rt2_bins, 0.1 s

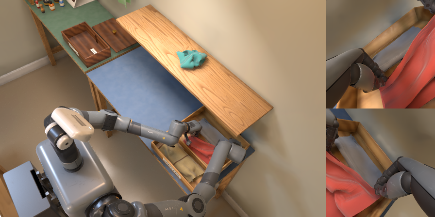R 748 -144 926, -3 4 -100, 86 52 0, 0, tips 16 43 124, 24 50 124, 6 50 126, -13 47 121. L 694 47 873, 17 -4 -98, -98 -5 -17, 0, tips 15 -44 123, 24 -49 124, 6 -49 125, -13 -48 120. Base. Camera 42 -456 2259, 36 44 -82, 82 -57 5

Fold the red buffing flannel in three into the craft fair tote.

0 128 128 128 128 128 128 255 128 128 128 128 128 128 128 128 128 128 128 128 128 128 129 128 128 128 255 128 128 128 128 128 128 128 128 128 128 128 128 128 128 128
